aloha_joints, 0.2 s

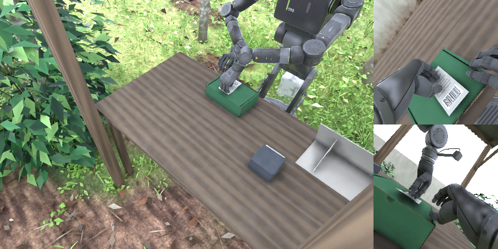R joints 16 45 -61 109 -68 -46 108, 463 -141 913, 79 18 -59, 58 13 81, 23, tips 15 28 124, 21 66 125, 4 65 125, -13 66 121, -28 68 109. L joints 73 6 -89 63 64 -61 43, 532 -59 899, -27 0 -96, -90 35 25, 15, tips 15 -32 125, 21 -62 126, 4 -61 125, -13 -62 122, -27 -64 109. Torso joints 377. Base. Camera 1454 579 1898, -44 -46 -77, -72 69 -1
[1.271, 0.100, -1.558, 1.099, 1.122, -1.064, 0.746, 0.15, 0.015, -0.032, 0.125, 0.021, -0.062, 0.126, 0.004, -0.061, 0.125, -0.013, -0.062, 0.122, -0.027, -0.064, 0.109, 0.277, 0.781, -1.072, 1.904, -1.189, -0.801, 1.883, 0.24, 0.015, 0.028, 0.124, 0.021, 0.066, 0.125, 0.004, 0.065, 0.125, -0.013, 0.066, 0.121, -0.028, 0.068, 0.109, 0.377, 0.000, 0.000, 0.000]

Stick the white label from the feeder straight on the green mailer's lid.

[1.248, 0.095, -1.569, 1.074, 1.131, -1.062, 0.730, 0.26, 0.015, -0.032, 0.125, 0.020, -0.070, 0.128, 0.004, -0.075, 0.130, -0.013, -0.062, 0.122, -0.027, -0.065, 0.109, 0.283, 0.773, -1.067, 1.874, -1.183, -0.790, 1.895, 0.24, 0.015, 0.028, 0.123, 0.021, 0.066, 0.125, 0.004, 0.065, 0.125, -0.013, 0.066, 0.121, -0.028, 0.067, 0.109, 0.377, 0.000, 0.000, 0.000]
